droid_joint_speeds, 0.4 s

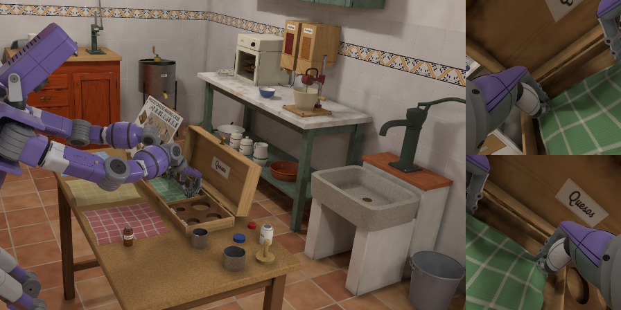R joints 90 11 -54 52 31 -62 34, 715 -81 29, 0 0 -100, 100 2 0, 0, tips 15 31 123, 21 44 124, 7 45 124, -13 47 122. L joints 88 12 -53 55 28 -64 36, 712 94 29, 0 0 -100, -100 -2 0, 0, tips 14 -32 124, 21 -46 124, 4 -47 126, -12 -47 121. Torso joints 412. Base. Camera -63 -1680 877, 48 80 -35, 87 -49 8

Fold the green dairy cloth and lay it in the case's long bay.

[0.00, 0.00, 0.00, 0.00, 0.00, 0.00, 0.00, 0.98, -0.008, -0.068, 0.028, 0.007, 0.078, 0.027, 0.000, 0.052, 0.012, -0.001, 0.034, 0.001, 0.00, 0.00, 0.00, -0.01, 0.00, 0.01, -0.01, 0.98, -0.007, 0.074, 0.031, 0.005, -0.078, 0.025, -0.002, -0.064, 0.016, -0.002, -0.041, 0.004, 0.000, 0.000, 0.000, 0.000]
